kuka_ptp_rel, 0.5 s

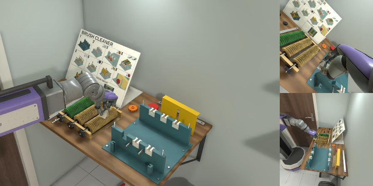R joints 15 89 42 17 -56 -28, 662 -104 178, 0 1 -100, 99 13 0, 16, tips 15 32 122, 24 63 123, 6 62 122, -8 28 65, -17 31 56. Torso joints 688. Base. Camera -12 -762 955, 66 47 -59, 61 -79 5

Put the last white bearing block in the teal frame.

PTP_REL {A1 7.48, A2 -2.83, A3 36.2, A4 1.33, A5 2.66, A6 -2.46}
GRIP(0.5)
SET_thumb({thumb_x 0.8, thumb_y 2.3, thumb_z -1.1})
SET_index({index_x -0.6, index_y -1.9, index_z 0.0})
SET_middle({middle_x 0.5, middle_y -2.1, middle_z 0.2})
